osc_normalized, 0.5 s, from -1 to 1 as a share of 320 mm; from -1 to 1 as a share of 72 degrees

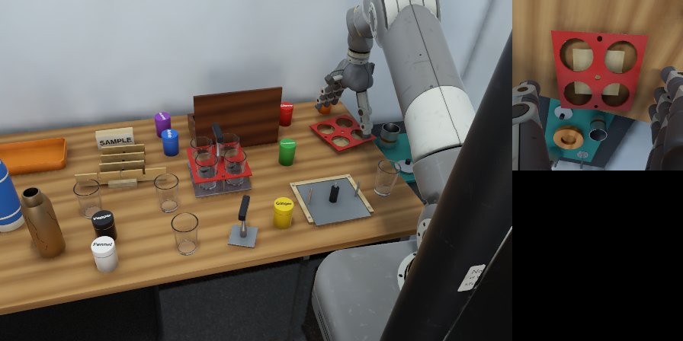R 758 -129 78, 0 0 -100, 95 32 0, 152, tips 0 -92 176, 30 91 178, 0 91 178, -30 91 178. Base. Camera -257 376 761, 75 -18 -64, -20 -98 4

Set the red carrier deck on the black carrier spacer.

[-0.001, 0.002, -0.143, 0.000, 0.000, 0.000, -1.00, 0.000, 0.000, 0.000, 0.000, 0.000, 0.000, 0.000, 0.000, 0.000, 0.000, 0.000, 0.000, 0.000, 0.000, 0.000]
